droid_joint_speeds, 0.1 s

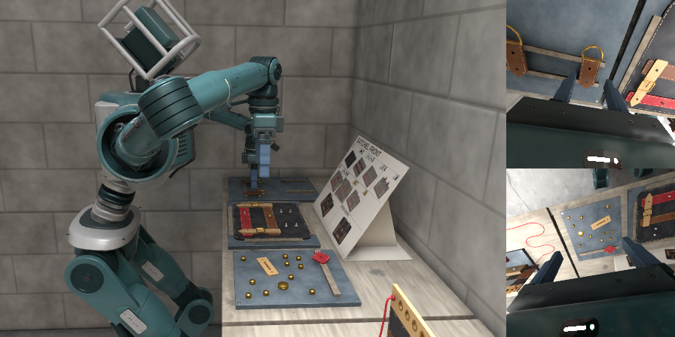R joints 140 62 -112 122 -59 97 -122, 333 -250 284, 0 0 -100, 0 100 0, 110. L joints 86 79 -98 121 84 -80 42, 358 343 53, 0 -1 -100, 0 -100 1, 52. Torso joints 320. Base. Camera 244 -1192 539, 7 96 -27, 100 -7 2

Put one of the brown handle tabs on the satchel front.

[0.00, 0.00, 0.00, 0.00, 0.00, 0.00, 0.01, 0.00, -0.05, 0.01, -0.03, -0.02, -0.04, 0.07, -0.03, 0.53, 0.000, 0.000, 0.000, 0.00]
